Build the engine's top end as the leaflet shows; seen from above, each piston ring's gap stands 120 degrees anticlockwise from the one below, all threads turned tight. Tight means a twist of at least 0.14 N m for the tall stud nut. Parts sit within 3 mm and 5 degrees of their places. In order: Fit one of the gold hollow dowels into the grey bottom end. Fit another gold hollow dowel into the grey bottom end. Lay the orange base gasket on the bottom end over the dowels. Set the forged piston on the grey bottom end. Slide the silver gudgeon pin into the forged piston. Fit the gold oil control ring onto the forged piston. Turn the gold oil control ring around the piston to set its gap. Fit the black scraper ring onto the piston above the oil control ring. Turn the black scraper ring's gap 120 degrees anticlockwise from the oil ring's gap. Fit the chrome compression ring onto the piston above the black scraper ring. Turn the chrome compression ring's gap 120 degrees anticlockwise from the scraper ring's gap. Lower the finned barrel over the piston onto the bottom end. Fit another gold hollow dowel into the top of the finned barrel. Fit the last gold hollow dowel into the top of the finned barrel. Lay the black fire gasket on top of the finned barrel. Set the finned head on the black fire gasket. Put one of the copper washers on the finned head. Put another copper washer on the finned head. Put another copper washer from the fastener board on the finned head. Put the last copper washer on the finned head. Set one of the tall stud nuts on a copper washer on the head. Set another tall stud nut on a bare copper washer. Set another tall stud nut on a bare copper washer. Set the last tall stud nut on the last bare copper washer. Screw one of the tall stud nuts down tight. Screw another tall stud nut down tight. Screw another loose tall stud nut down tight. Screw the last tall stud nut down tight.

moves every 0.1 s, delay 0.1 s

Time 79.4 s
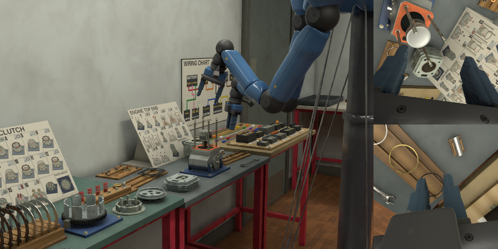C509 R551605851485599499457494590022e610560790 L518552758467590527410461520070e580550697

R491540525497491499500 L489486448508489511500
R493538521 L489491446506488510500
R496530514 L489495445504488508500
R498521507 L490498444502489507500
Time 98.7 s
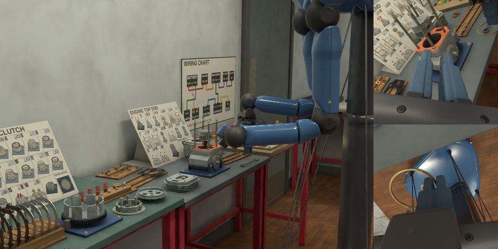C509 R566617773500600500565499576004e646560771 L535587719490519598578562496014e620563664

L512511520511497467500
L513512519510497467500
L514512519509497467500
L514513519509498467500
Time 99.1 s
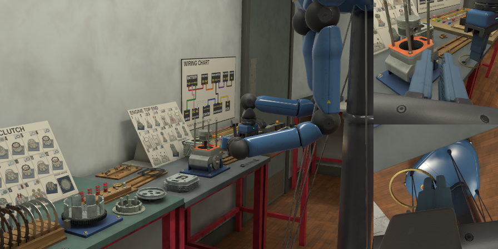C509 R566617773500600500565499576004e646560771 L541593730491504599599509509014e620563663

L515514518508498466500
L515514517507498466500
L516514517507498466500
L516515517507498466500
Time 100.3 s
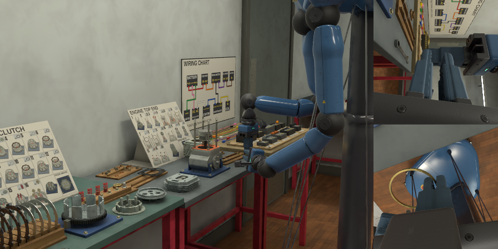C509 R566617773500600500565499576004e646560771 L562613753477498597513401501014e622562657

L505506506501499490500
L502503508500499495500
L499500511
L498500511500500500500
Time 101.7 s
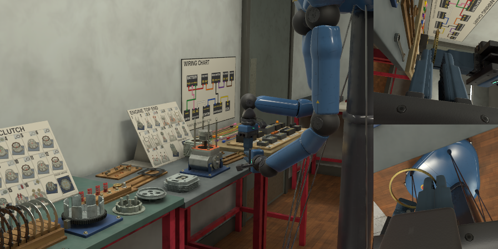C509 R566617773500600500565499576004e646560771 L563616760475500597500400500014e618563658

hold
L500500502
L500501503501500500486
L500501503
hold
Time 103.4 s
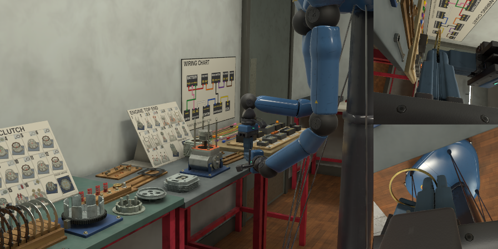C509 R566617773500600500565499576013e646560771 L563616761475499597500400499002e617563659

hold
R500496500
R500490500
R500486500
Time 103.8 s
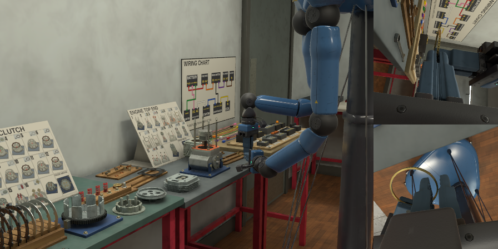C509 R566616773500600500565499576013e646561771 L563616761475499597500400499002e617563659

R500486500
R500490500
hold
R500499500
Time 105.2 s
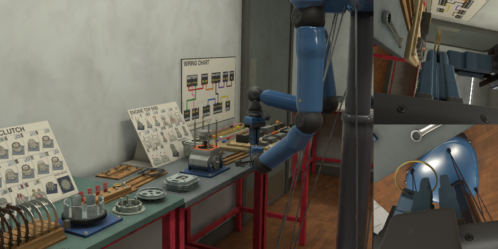C509 R577611793501600500579499562013e654561776 L572616782494499600500400499002e605563672

B503489455
B502493470
B501497487
R499499498
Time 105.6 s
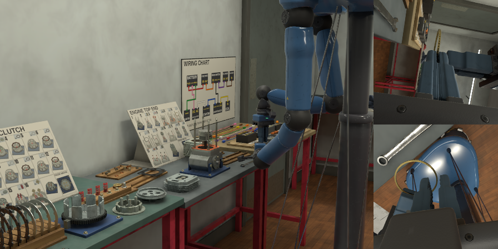C509 R588611807500600500586500550013e662561778 L582616796508499600500400499002e599563683

hold
hold
hold
hold
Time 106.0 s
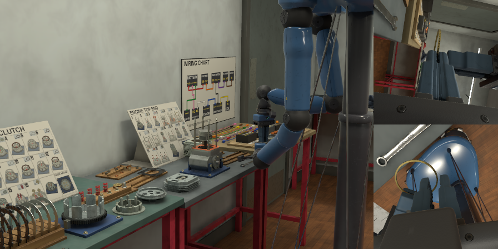C509 R588611807501600500587499550013e662561778 L581616796509499600499400499002e599563683

L497499496500503506500
L494497490499506513500
L490495486499509520500
L487492484500512526500
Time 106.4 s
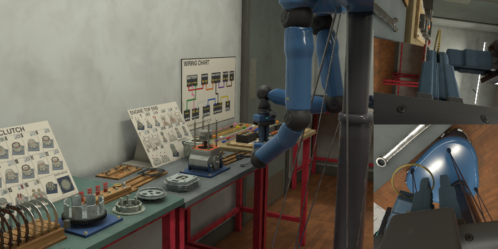C509 R588611807501600500587499550013e662561779 L580616794513501599509400500002e600563682

L486489484499514528500
L485487486499514529500
L485485488500514530500
L486483490500515530500
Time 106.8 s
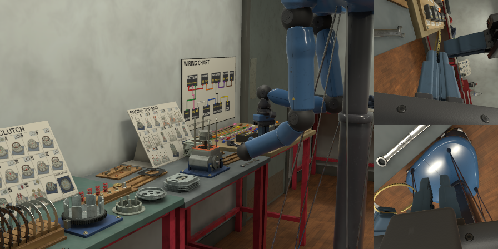C509 R588611807501600500587499550013e662561779 L574611787530512595549413495002e603562682

L487482493501516530500
L487482494501516529500
L487481495501515529500
L487481496502516529500
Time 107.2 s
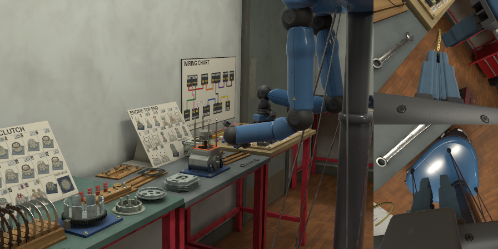C509 R588611807501600500587499550013e662561779 L568603783542528586580443479002e602563684

L488481498502517529500
L488481498502516528500
L488481499501516528500
L488482499501517528500
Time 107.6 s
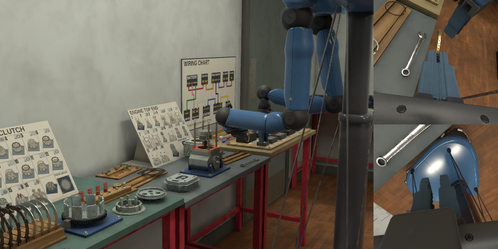C509 R588611807501600500587499550013e662561779 L562595782546547576589483457002e598563688

L488482499501518528500
L489482499501518528500
L489482500501518528500
R499500499 L488483501500518528500
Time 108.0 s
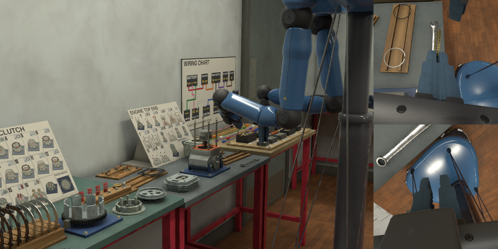C509 R588611807501600500587499550013e662561779 L557587781540565565573520435002e593563692

R495499495496497502500 L488483501499518527500
R489498490492494504500 L488483501499518527500
R482495485487491507500 L488484501499518527500
R476492481482489510500 L488483501498518527500
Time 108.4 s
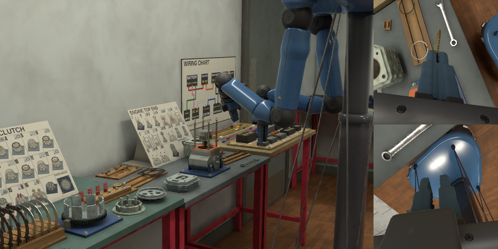C509 R587611805499600496585503553013e661561779 L552580781527579556543542420002e589562697

R469488482479488513500 L487483501497518527500
R465485485476488516500 L487483502497519527500
R463481489476489519500 L488484502496519527500
R462478492476492521500 L488484502495518527500
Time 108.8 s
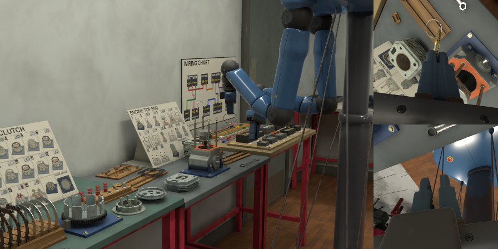C509 R575606797485593467572533561013e652562781 L546572782506588548499548412002e586561701

R462476495477495522500 L488483502495517527500
R461475497477497523500 L488483502494517527500
R461476497478500524500 L488483502493517528500
R460477496479503524500 L488483503492517528500
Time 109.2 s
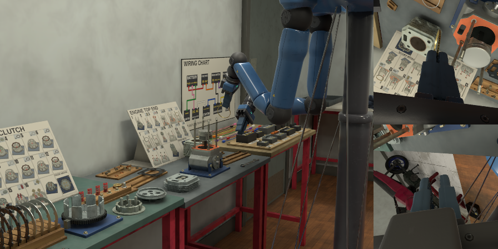C509 R556595794462562431545577545013e642563787 L540564783478588541453528416002e587561705

R460480493480506523500 L488484503491516528500
R462484491481509522500 L488484502491516528500
R469489489484510518500 L488484502490515528500
R476494488488509513500 L489484502489514528500
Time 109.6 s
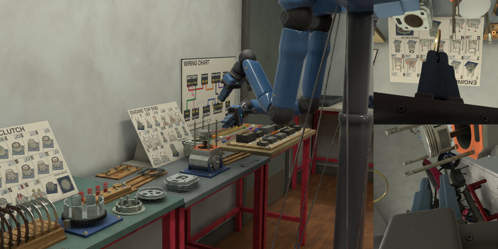C509 R538587791441521422515598515013e636563791 L534557784452579539429490431002e589561705

R483497489492507509500 L489485501488513528500
R488499491495505506500 L489486501488512529500
R494500495498503503500 L490488501487511529500
R499500498 L491489501487510529500
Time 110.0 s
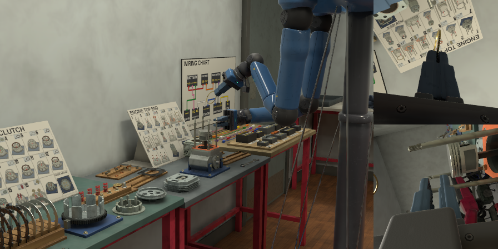C509 R529585787431501427501600500013e636562790 L529550784429560538430448451002e592562701

L491492500487508529500
L491496498486507529500
L492504494486506528500
L494513491486505528500
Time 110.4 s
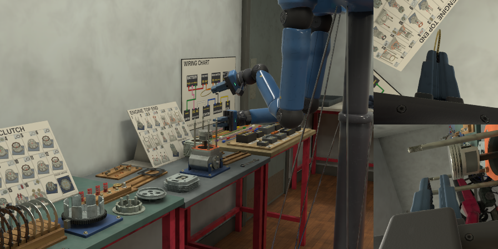C509 R529585787431500428500600500013e636563790 L526547785415536538452417472002e595563693

L497528486488503525500
L500540482491502520500
L502541483493502513500
L503537485496501508500
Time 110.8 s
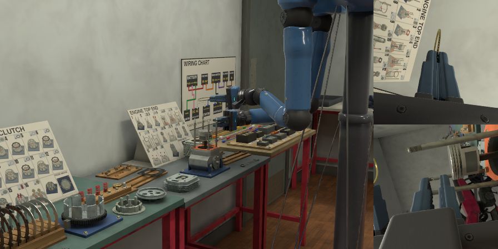C509 R529585787431500428500600500013e636563790 L524558779408506539491401495002e599562679

R500500500 L502531488498500505500
L502528491498500503500
R497500497 L501526495
R493500493 L500527498
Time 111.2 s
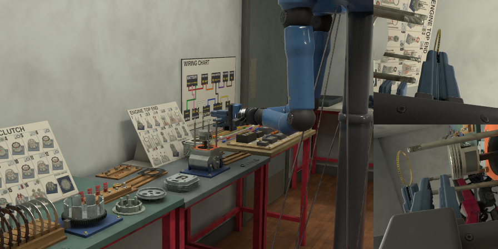C509 R529585786431500428500600500013e636563790 L525572774409500541500400499002e601562674

R491500491 L499524499
R492500491 L500520500
R493500492 L500511500
R494500493
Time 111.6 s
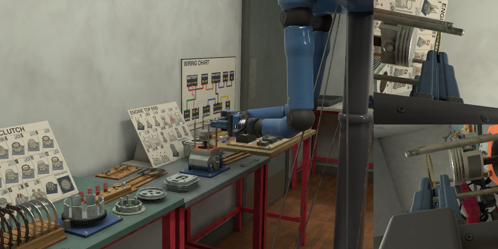C509 R526585783431500428500600500013e635562790 L525584773408500540500400500002e601562675

R496499496
hold
R500500500
hold
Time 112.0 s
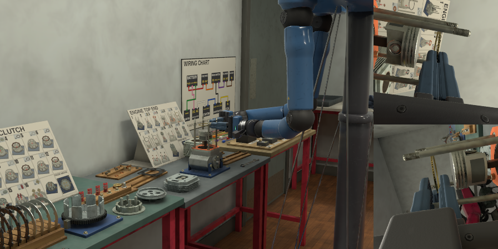C509 R524585781431500428500600500013e634562790 L525585773408500540500400500002e600562676

hold
R499499498
R497499497499500500487
hold
hold
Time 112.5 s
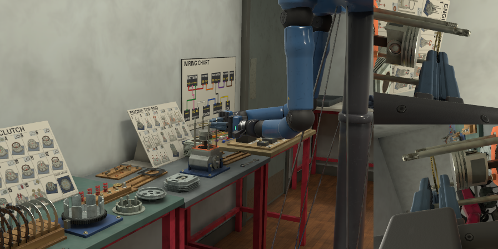C509 R524585781431500428500600500013e633562790 L525585773408500540500400500002e601562675

R500500500
hold
hold
hold
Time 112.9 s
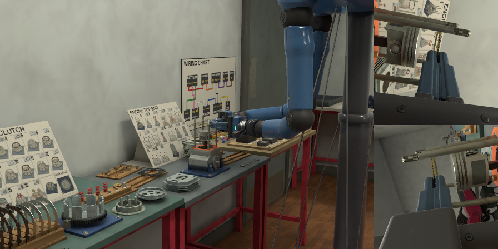C509 R523585780431500428500600499002e633562790 L525585773408500540500400500002e600562675

hold
L500500500500500500510
hold
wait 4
L501500500
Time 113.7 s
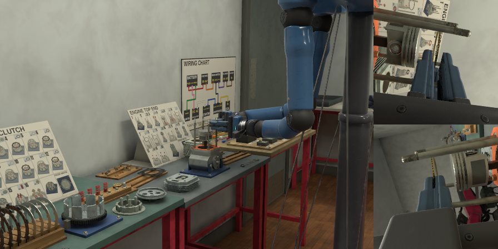C509 R523585780431500428500600499002e633562790 L525585773408500540500400500012e600562676

hold
L501500499
hold
L501499500
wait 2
L498500501
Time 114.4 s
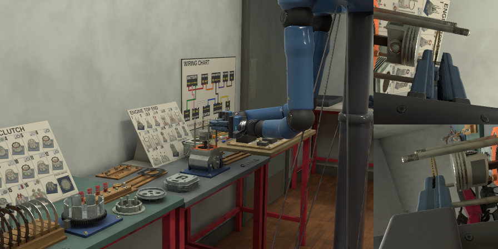C509 R523585780431500428500600499002e633562790 L525585772408500540500400500012e600562675

L497500501500499500488
hold
hold
hold
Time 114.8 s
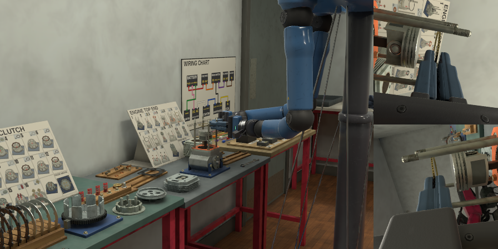C509 R523585780431500428500600499002e633562790 L524585773408500539500400500002e600562676

L500499500
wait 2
R500500500500499501500 L500500500500501500500
R500501501 L500500499500502500500
R500501501500498500500 L501501498500503500500
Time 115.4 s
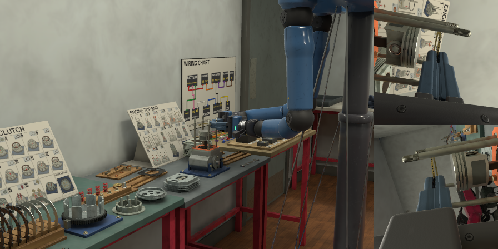C509 R523585780431499427500600499002e633562791 L524585773408500540500400500002e600562676

R500502502500496500500 L501502497500503500500
R500502503501496500500 L501502496500504500500
R499502504501496500500 L501502496500505500500
R499503505500496500500 L501502494500505500500
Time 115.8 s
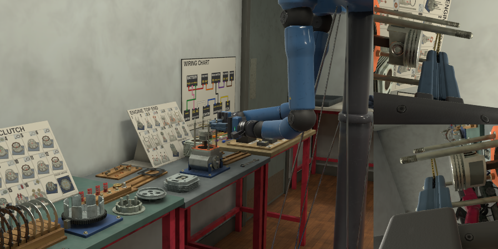C509 R523585781435499424500600499002e630562792 L525586772411500545500400500002e602561673

R499503506500496500500 L501502494500505500500
R499502506501497500500 L501502493501504501500
R499502506501498500500 L501502493501503501500
R499502507500499501500 L501502494500501500500
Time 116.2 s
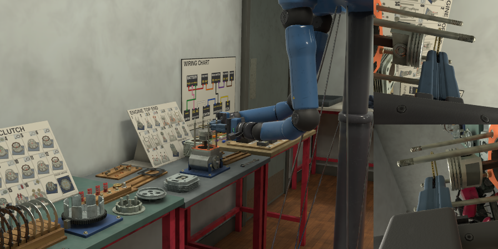C509 R523587782442499419500600499002e625560795 L525587771415500553500400500002e604561670

R499501507500500501500 L501501494500500500500
R499500506501501500500
hold
hold
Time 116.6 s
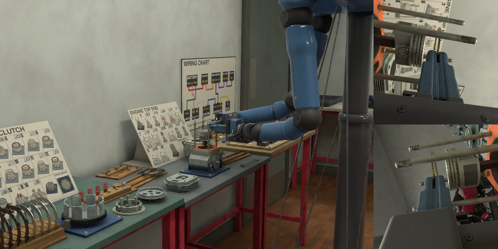C509 R523587782444499417499600499002e622560796 L525587771417500556501400500002e605560670

hold
R499501506501501500500 L501501494501498499500
R499502507501501499500 L502503495
R500503507501501499500 L502503495501498499500
R500503506 L501504495
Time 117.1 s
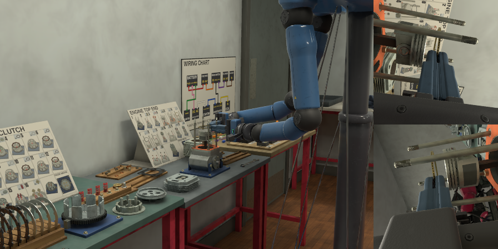C509 R523588782445500417500600500002e622560797 L525588771417500556500400499002e605560670

R499503506501502499500 L501503494501498499500
R499502506 L501503494501498498500
R499502506501502499500 L501502494
R499502506501502498500 L501502494500499498500
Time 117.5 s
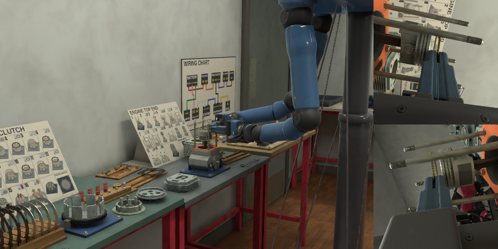C509 R523589782445501416502600500002e622560797 L525589771417501556498400498002e605561670

hold
R498501506502502498500 L500501494501498498500
R497500506502502498500 L499501494501498498500
R496500506501502498500 L498500494501498498500
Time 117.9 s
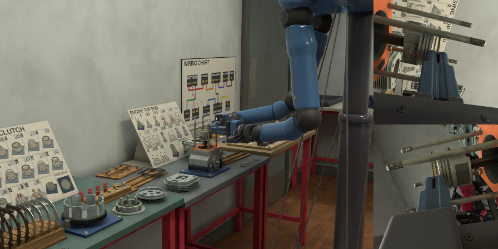C509 R523590782445503417505600501002e622560797 L525590771417503556495400498002e605560670

R496500505501502498500 L498501494500498497500
R497501506501502498500 L499501494
R498501506 L500501494501498498500
R498501506501501499500 L500501494
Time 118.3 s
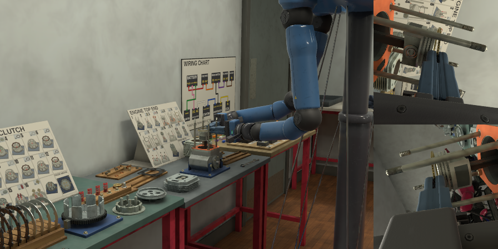C509 R522590782445506417508600502002e622560797 L524590771417506556492400498002e606560670

L501501494
R499501506 L501502494
R499502506
L500502494
